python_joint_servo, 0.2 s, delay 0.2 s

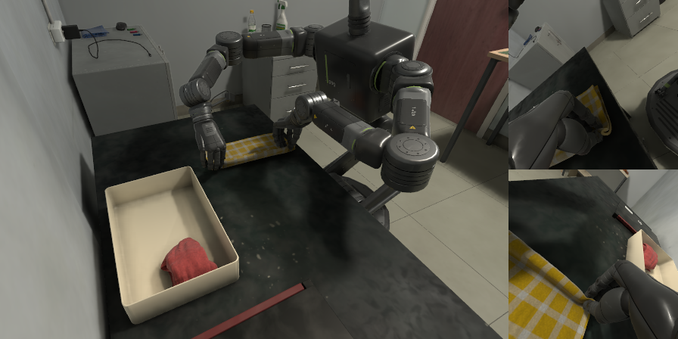R joints 105 15 -98 67 121 -55 -50, 599 35 31, 0 0 -100, -2 100 0, 0, tips 16 36 125, 22 52 126, 3 50 125, -12 48 122, -28 49 109. L joints 95 46 -89 135 80 -53 -1, 340 39 31, 0 0 -100, -1 100 0, 0, tips 14 -37 124, 22 -51 126, 2 -50 125, -13 -48 122, -27 -49 109. Torso joints 116. Base. Camera 835 735 592, -36 -69 -62, -89 45 1
right.servo_j([1.840, 0.268, -1.717, 1.165, 2.107, -0.962, -0.878])
right.gripper.move(0.000)
right.move_thumb(0.016, 0.036, 0.125)
right.move_index(0.022, 0.052, 0.126)
right.move_middle(0.003, 0.050, 0.125)
right.move_ring(-0.012, 0.048, 0.122)
right.move_little(-0.028, 0.049, 0.109)
left.servo_j([1.659, 0.804, -1.558, 2.356, 1.394, -0.929, -0.010])
left.gripper.move(0.000)
left.move_thumb(0.014, -0.037, 0.124)
left.move_index(0.022, -0.051, 0.126)
left.move_middle(0.002, -0.050, 0.125)
left.move_ring(-0.013, -0.048, 0.122)
left.move_little(-0.027, -0.049, 0.109)
torso.move(0.116)
base.move(0.000, 0.000, 0.000)

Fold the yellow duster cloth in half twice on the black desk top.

right.servo_j([1.850, 0.279, -1.715, 1.184, 2.101, -0.950, -0.852])
right.gripper.move(0.046)
right.move_thumb(0.015, 0.013, 0.124)
right.move_index(0.020, 0.080, 0.125)
right.move_middle(0.004, 0.074, 0.125)
right.move_ring(-0.012, 0.078, 0.122)
right.move_little(-0.029, 0.076, 0.110)
left.servo_j([1.669, 0.804, -1.548, 2.363, 1.394, -0.937, 0.019])
left.gripper.move(0.048)
left.move_thumb(0.015, -0.013, 0.124)
left.move_index(0.020, -0.079, 0.125)
left.move_middle(0.005, -0.078, 0.125)
left.move_ring(-0.013, -0.076, 0.122)
left.move_little(-0.028, -0.078, 0.110)
